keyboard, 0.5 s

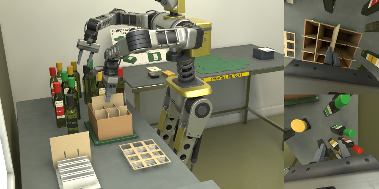R -326 499 1824, -32 94 -12, -88 -34 -32, 42. L -178 598 1538, -16 99 -6, -33 0 94, 2. Base. Camera 1522, -1 35 94, 100 3 0

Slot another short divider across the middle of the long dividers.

L> f42 x2
